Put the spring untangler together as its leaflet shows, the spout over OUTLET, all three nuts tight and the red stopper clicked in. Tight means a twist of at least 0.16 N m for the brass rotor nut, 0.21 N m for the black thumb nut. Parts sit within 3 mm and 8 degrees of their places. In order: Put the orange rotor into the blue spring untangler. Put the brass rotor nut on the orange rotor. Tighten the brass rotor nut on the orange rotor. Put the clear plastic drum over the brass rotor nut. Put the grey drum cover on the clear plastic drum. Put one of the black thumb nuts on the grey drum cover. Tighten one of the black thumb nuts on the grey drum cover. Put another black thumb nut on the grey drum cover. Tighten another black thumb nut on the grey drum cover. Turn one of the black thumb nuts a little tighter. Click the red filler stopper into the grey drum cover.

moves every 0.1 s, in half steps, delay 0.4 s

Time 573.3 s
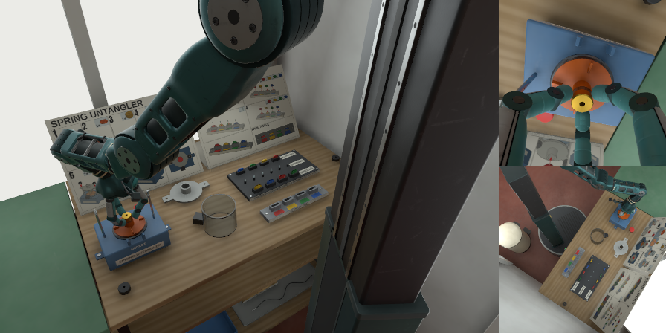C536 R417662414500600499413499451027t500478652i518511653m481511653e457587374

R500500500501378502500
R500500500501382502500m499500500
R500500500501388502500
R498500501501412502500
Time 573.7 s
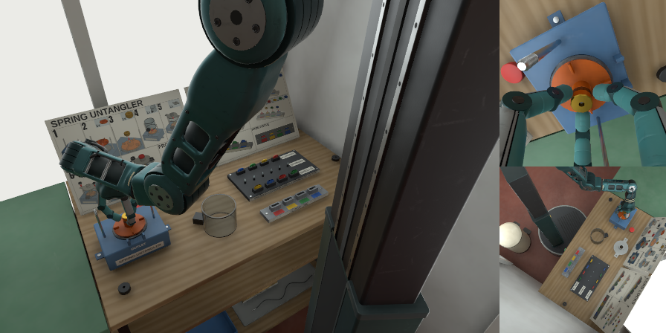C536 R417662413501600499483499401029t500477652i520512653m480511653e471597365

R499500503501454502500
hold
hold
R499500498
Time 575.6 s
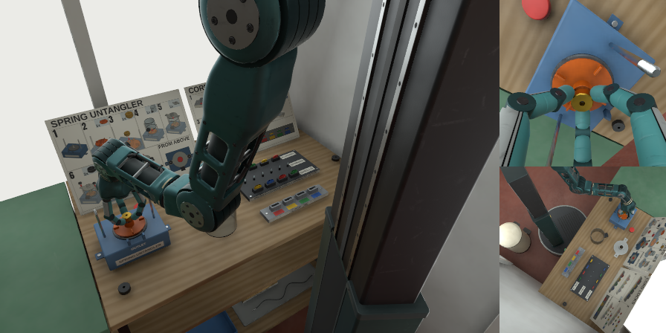C536 R417662414501600500550500413020t500481653i516509652m485509652e480601362

R499500498500624500500t500516492i482489489m518489489
R499498498500622500500
R500498500499622498500
R500498500497624499500
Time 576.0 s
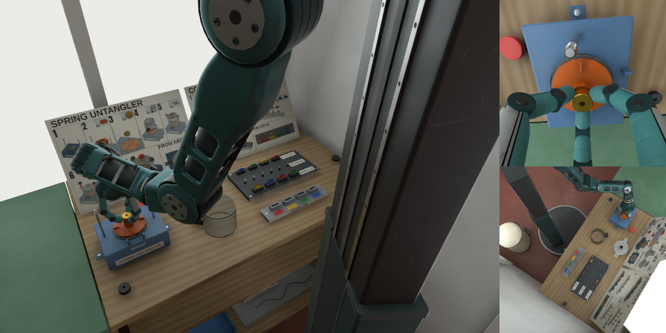C536 R417663414500600499474499404020t500481652i515509652m485509652e468596366

R500498500498622501500
R502498499500586500500
R502498499499540498500
Rt500515493i483490490
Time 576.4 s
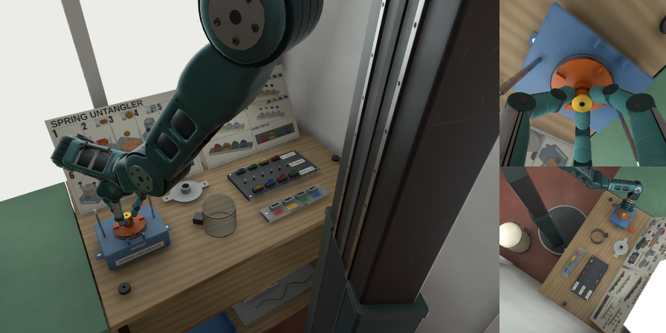C536 R417663414500600500408500460020t500481652i515509652m485509652e454584376

R501498497t500514493m517490489
Rt500515493i482489490m519489489
Rt500514494i484490491m517490490
Rt500506497i493495496m508495496
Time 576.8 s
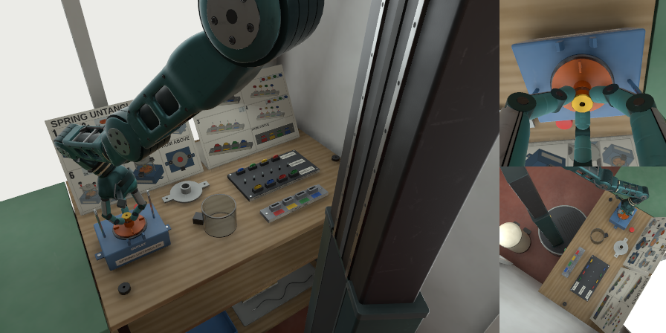C536 R417663414500600500400500510020t500481652i515509652m485509652e449577382

R501498497500498500500t500499500i500500499m500500501
R501498497500488500500t500499500i501500500m499500500
R501500497500476500500t500498500i501501500m499501500
R500500500501446502500t500498500i502501500m499501499
R498500501501408502500t500498500i502501500
R499500498500384500500
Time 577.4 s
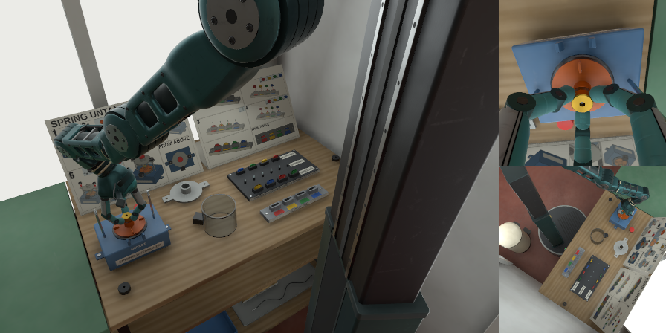C536 R417662414500600500400500509022t500480652i516509652m483510653e450577382

R501500497502378499500m499501500
R502500499502378499500
R502500499500378500500
R501500502501378502500i501500500
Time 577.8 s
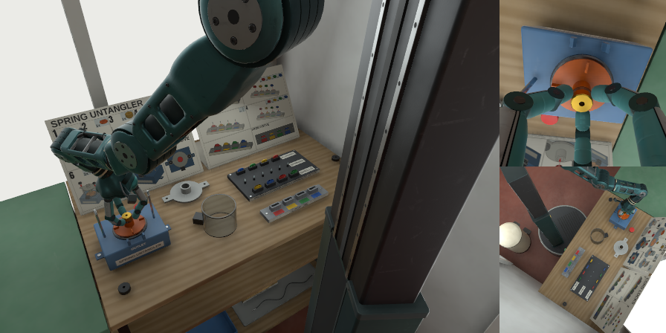C536 R417662414500600499408499461027t500478653i518510652m482511653e457587374

R501502502501378502500
R502500499501382502500
R500500500501388502500
R498500501501412502500
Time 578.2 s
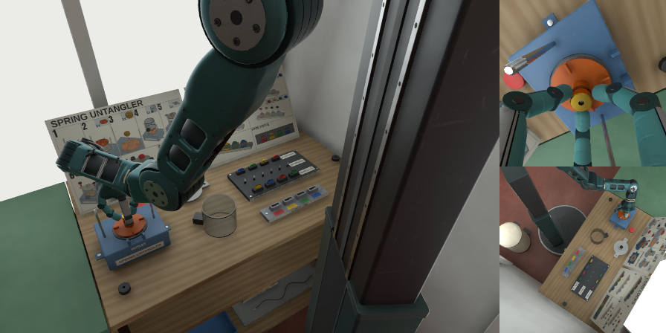C536 R417662413501600499472499404028t500477653i519511652m481511653e471597365

R499500503501454502500
hold
hold
Rt500502500i498499500m503499500
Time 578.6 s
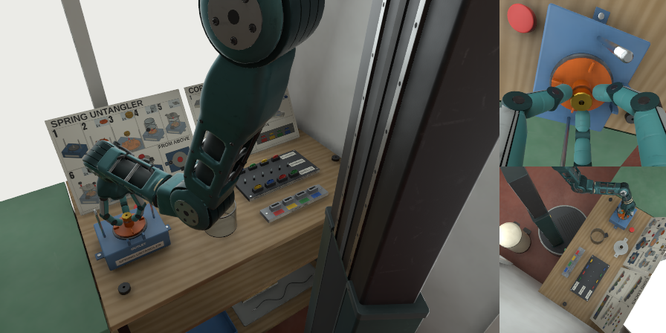C536 R417662413501600500552499415028t500477653i519511652m481511653e481601362

Rt500505500i496498500m505497500
R502500499500502500500t500505500
R500500500500504500500t500505500i501500500m505497500
R499500498500512500500t500505498i493496497m508496496
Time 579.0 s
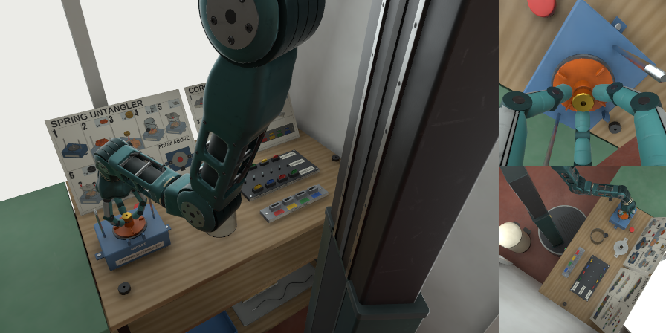C536 R417662414501600500562500421028t500478653i519511652m481511653e482601362

R499502498500526500500t500511494i486492492m515492491
R502502499500556500500t500513493i482490490m517490489
R502500499500588500500t500511495i486492493m512493493
R502500499500608500500t500511495m513493493
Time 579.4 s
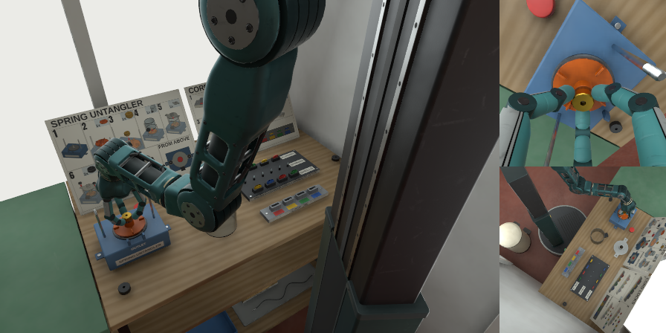C536 R417662414500600500558500419023t500481653i518511653m484509654e481601362

R500500500500618500500t500513494i485491492m515492491
R499500498499622498500t500514493i484490491m517490490
R499500498499624498500t500515492i483490490m518490489
R499500498500622500500
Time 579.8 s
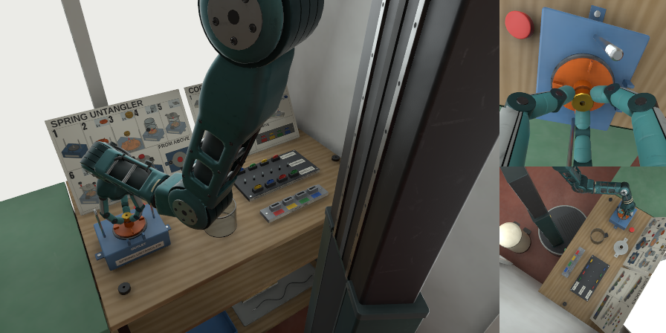C536 R417663414500600500506500400020t500481652i516509652m485509652e475599363

R499498498498622501500t500515493
R499498498498622501500
R499498498497622499500
R501498497499588498500
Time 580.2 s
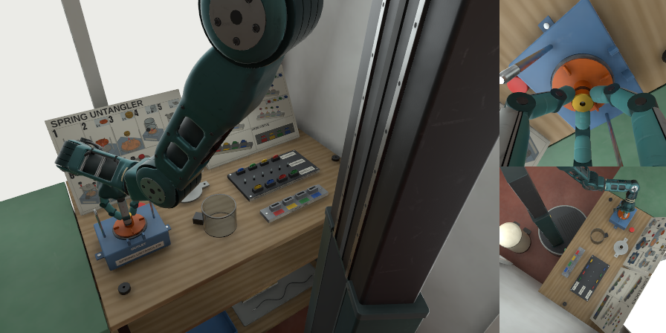C536 R417663414500600500427500432020t500481652i516509651m485509652e461590371

R501498497499540498500
hold
R501498497498500501500
Rt500513494i485491492m517490490
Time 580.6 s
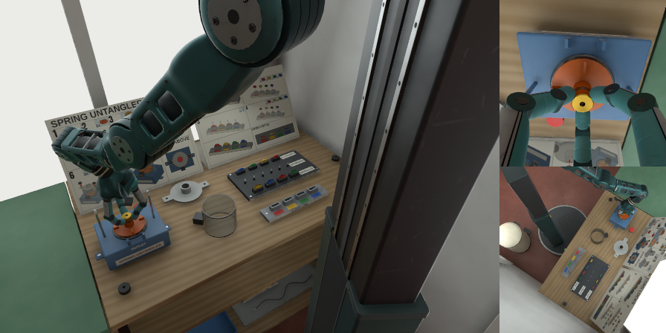C536 R417663414500600500400500505020t500481652i516509651m485509652e450578382

Rt500506497i493496497m508495496
Rt500499500i501500500m501500500
R499498498500490500500t500499500m499500500
R499498498501476502500t500498500i501501500m499501500
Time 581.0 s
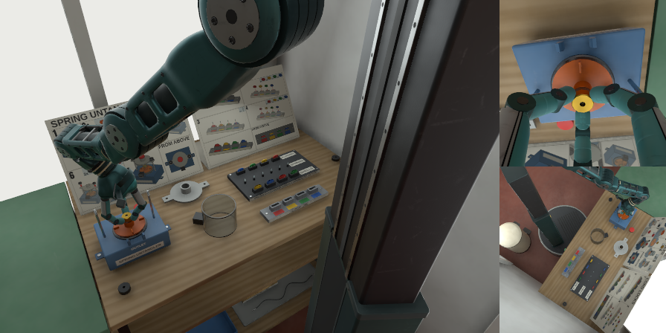C536 R417663414500600500400500510020t500482652i516509651m484509652e449577383

R499500498501444502500t500498500i502501500
R499502498500408500500m499501499
R500500500500384500500t500499500
R500500500500378500500
R502500499503378501500
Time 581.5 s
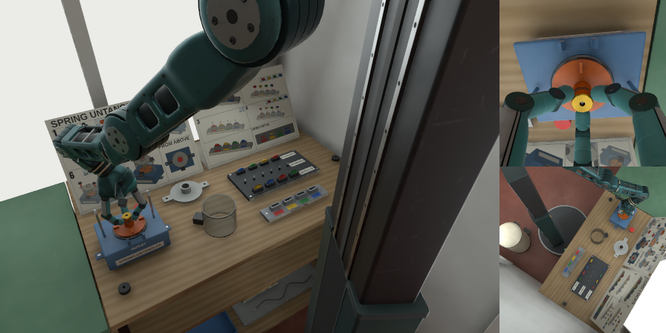C536 R417662414500600500400500498025t500479652i517510652m482510653e452581379

R502500499503378501500
R502500499501376502500
R500500500500378500500
R501500502501382502500m499501501
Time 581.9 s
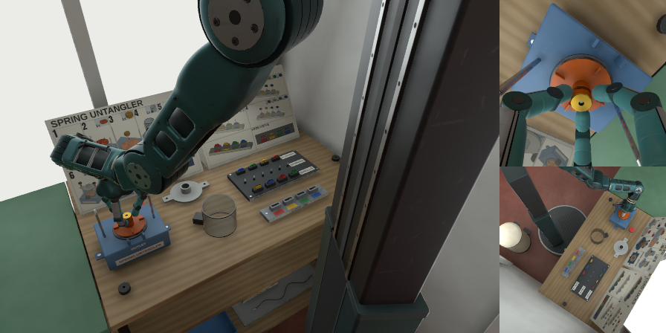C536 R417662413500600499434499425028t500477652i519511652m481511652e464593369

R501500502501388502500m499501501
R501500502501414502500m499501500
R498500501501454502500i501501500
R500500500501486502500t500499500
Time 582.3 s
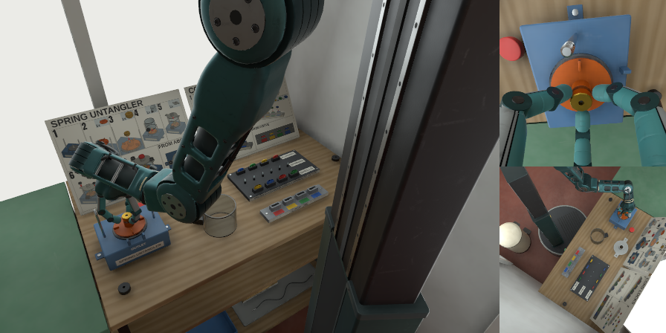C536 R417662413501600499516499401028t500477652i519511652m481511652e477600363

hold
hold
hold
hold
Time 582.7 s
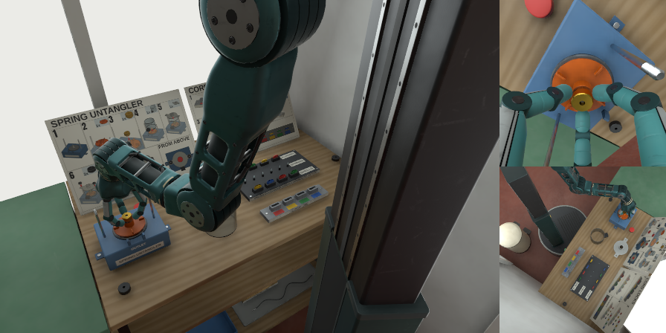C536 R417662414501600500562500422029t500477652i519511652m480512652e482601362

R501502502
hold
R500500500
hold
hold
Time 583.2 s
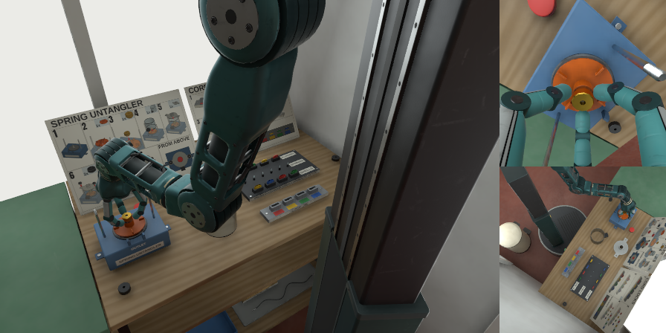C536 R417662414500600500562500421030t500476652i520512652m480512652e482601362

Rt500502500i499499500m501499500
Rt500505500i497498500m504498500
R500502500500502500500
R500502500500506500500t500505500i497498500m504498500
R500500500500512500500t500499500i497498500m504498500
R500500500500524500500t500503498i497498498m504498498
R502500499499556498500t500509496i490494495m511494494
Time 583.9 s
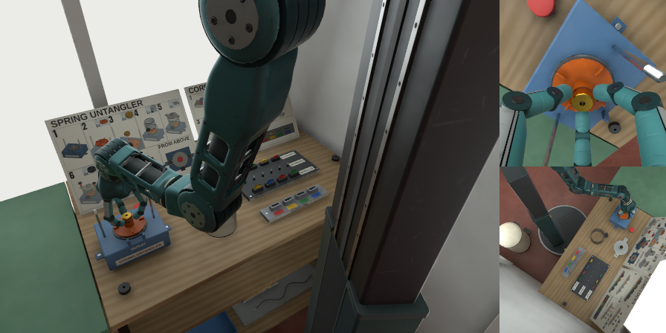C536 R417662414500600500562500421026t500479652i518511652m482511652e482601362

R500500500500588500500t500516493i484491491m517490490
R500500500500608500500t500517492i483490490m518490489
R500500500500618500500i484491491m517490490
R500500500500622500500
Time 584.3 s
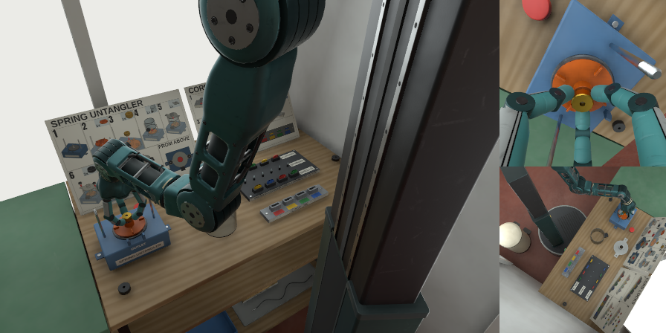C536 R417663414500600500550500413023t500480652i517510652m484510652e480601362

R500498500500622500500m517490490
R500498500500622500500t500515493
R500500500499624498500
R500498500499624498500
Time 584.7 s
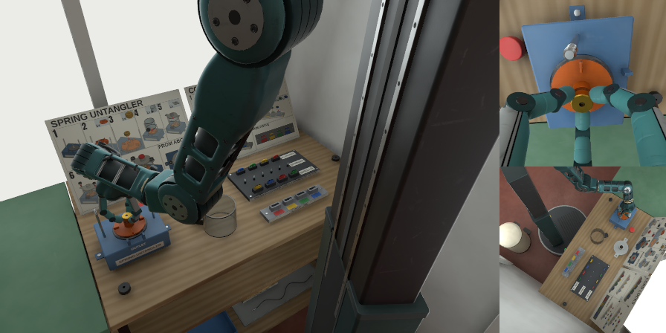C536 R417663414500600499473499404020t500481652i515509651m484509652e468596366

R500498500498622501500
R503498501500588500500
R503498501499540498500
R502498499
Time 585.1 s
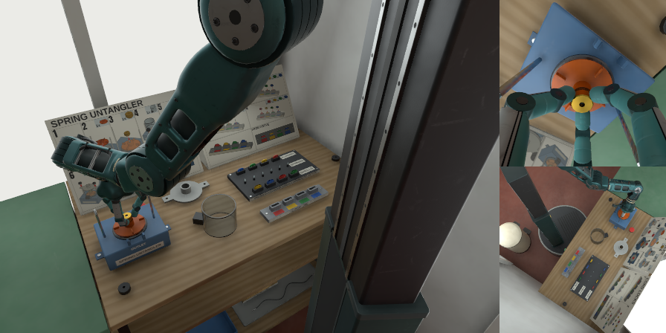C536 R417663414500600500408500460020t500481652i515509651m484509652e454584376

hold
Rt500514493i486491492m515490491
Rt500506498i494496497m507495497
R502498499500496500500t500499500i500500501m500500501
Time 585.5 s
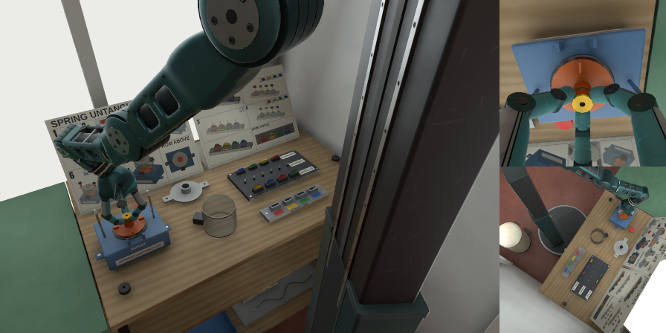C536 R417663414500600500400500510020t500481652i516509651m484509652e449577383

R502498499500488500500i501500500m499500500
R502500499500478500500t500498499i501501499m499501499
R500502500501446502500t500498500i501501499m499501499
R498502501501408502500t500497500i502501499m499501499
R499500498500386500500
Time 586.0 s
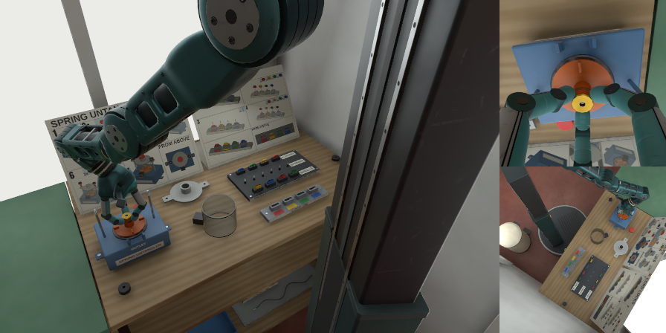C536 R417663414500600500400500508023t500480652i517510652m483510653e450577382

R501498497500378500500i501501500
R502500499502378499500m499501500
R502500499502378499500t500499500i501501501
R500500500501376502500m498501501
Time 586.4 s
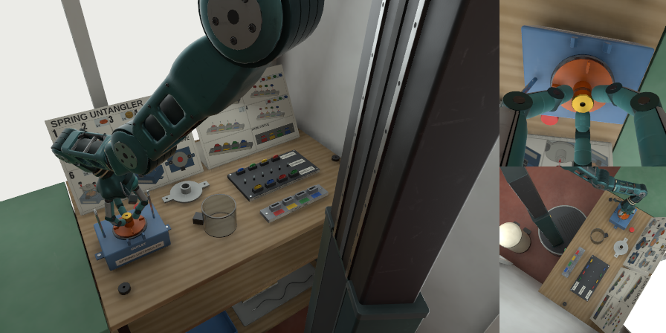C536 R417663414500600499408499461027t500478652i519511651m482511652e457587374

R500500500501378502500i501501501
R500500500501384502500
R500500500501392502500
R500500500501412502500
